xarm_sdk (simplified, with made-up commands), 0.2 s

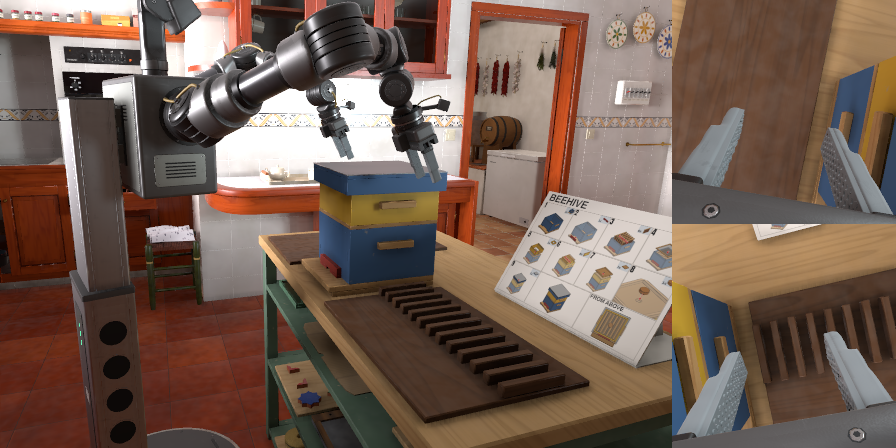R 502 -507 327, 40 -10 -91, -26 -97 0, 60. L 633 -11 327, 40 -11 -91, -26 -96 0, 60. Base. Camera -302 -1294 470, 56 80 -23, 82 -57 1
right.set_servo_cartesian([501.7, -507.0, 327.5, -179.9, -24.5, -14.8])
right.set_gripper_position(466)
left.set_servo_cartesian([633.4, -11.5, 327.3, 179.9, -24.4, -15.2])
left.set_gripper_position(464)
base.move(0.0, 0.0, 0.0)

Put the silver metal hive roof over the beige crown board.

finish()
